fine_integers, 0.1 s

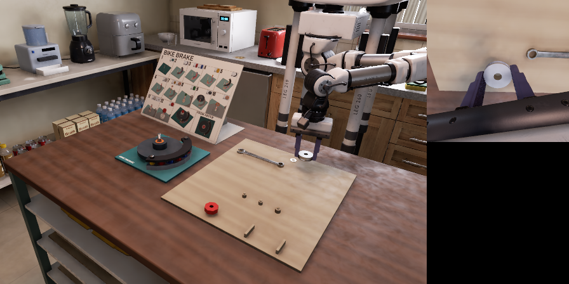R 597 120 67, 1 0 -100, 24 -97 0, 42. Base. Camera 1441 361 536, -73 -51 -46, -58 81 2
59740,11979,6724,-31177,-3853,-83,4176,0,0,0

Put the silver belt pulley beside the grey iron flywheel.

62572,6210,9224,-31201,-3850,-70,3177,2,-5,1
